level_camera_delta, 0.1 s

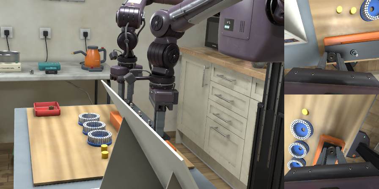R -41 338 1235, 0 100 0, 74 0 67, 27. L 61 337 932, 0 100 0, -12 0 99, 27. Base. Camera 435, 1 25 97, 100 -5 0

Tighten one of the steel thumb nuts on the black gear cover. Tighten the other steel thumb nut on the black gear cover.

R500500501500555500491 L499500500500555500491 B500500500
